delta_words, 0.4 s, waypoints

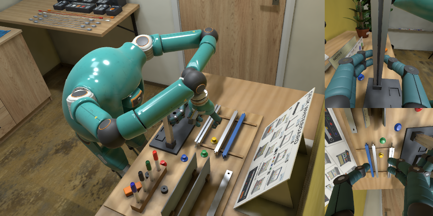R 52 780 793, 13 97 21, -87 1 49, 39, tips 0 -29 146, 12 27 147, -12 27 147. L -92 806 865, -45 22 -87, -89 0 46, 18, tips 0 17 145, 12 -18 146, -12 -18 146. Base. Camera 980, -9 65 75, 99 14 0

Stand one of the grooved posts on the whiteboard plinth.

R up 1 open 1t500500500i500500500m500500500 L left 2 down 9 away 3 tipnear 1 close 14t500476488i500520492m500521491 B500500500
